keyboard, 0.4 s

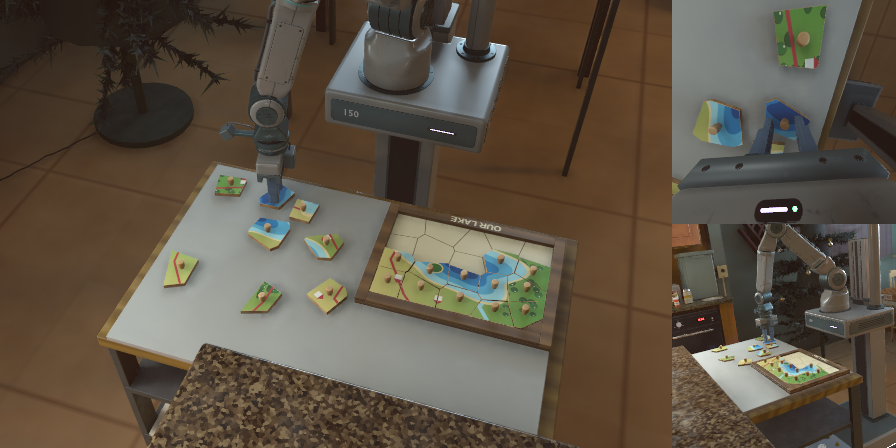R -128 1046 1098, 0 100 0, 9 0 100, 30. Base. Camera 1864, 0 72 69, 100 0 0

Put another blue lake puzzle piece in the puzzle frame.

> x30
